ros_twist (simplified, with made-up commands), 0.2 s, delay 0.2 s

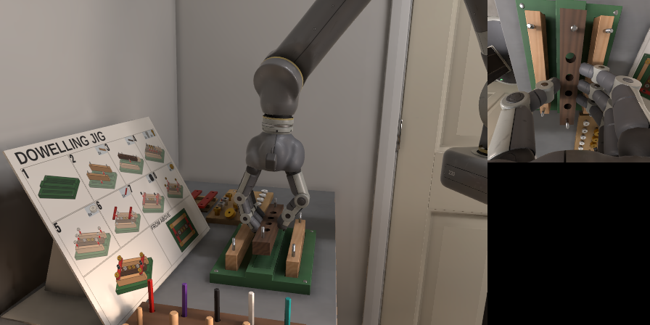R 531 -81 948, 4 -2 -100, 92 -40 4, 26, tips 0 -25 175, 30 24 178, 0 24 178, -30 25 178. Base. Camera 743 673 1243, -20 -95 -23, -98 20 2

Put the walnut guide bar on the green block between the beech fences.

twist: {linear: {x: -0.008, y: 0.000, z: -0.047}, angular: {x: -0.13, y: -0.19, z: 0.00}}
gripper: {position: 0.012}
thumb: {thumb_x: 0.000, thumb_y: 0.000, thumb_z: 0.000}
index: {index_x: 0.000, index_y: 0.000, index_z: 0.000}
middle: {middle_x: 0.000, middle_y: 0.000, middle_z: 0.000}
ring: {ring_x: 0.000, ring_y: 0.000, ring_z: 0.000}
cmd_vel: {linear: {x: 0.000, y: 0.000}, angular: {z: 0.00}}
